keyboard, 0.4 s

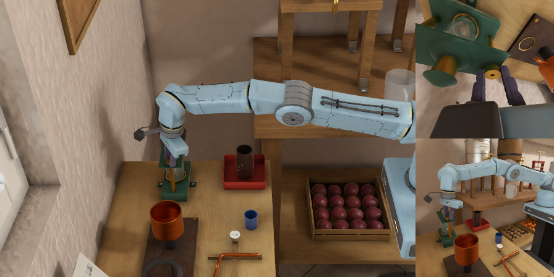R -180 1057 1248, -19 98 -4, 47 6 -88, 25. Camera 1224, -4 62 78, 100 6 0

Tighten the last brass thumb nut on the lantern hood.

> d3 w2 k1 e17 l2 z15
